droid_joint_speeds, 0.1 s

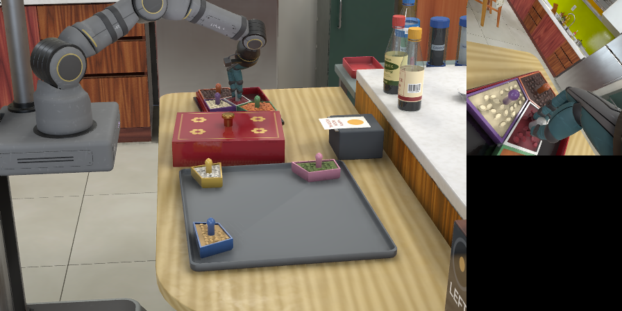R joints -36 60 -18 59 57 68 -109, 497 328 57, 4 -1 -100, -34 94 -2, 10, tips 12 23 105, 20 44 106, 5 46 105. Torso joints 477. Base. Camera 338 -1766 745, 6 92 -39, 100 -8 -1

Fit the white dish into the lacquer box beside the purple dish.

[-0.01, -0.04, -0.01, 0.00, -0.02, 0.02, 0.03, 0.84, 0.000, 0.000, 0.000, 0.000, 0.000, 0.000, 0.000, 0.018, -0.001, 0.000, 0.000, 0.000, 0.00]
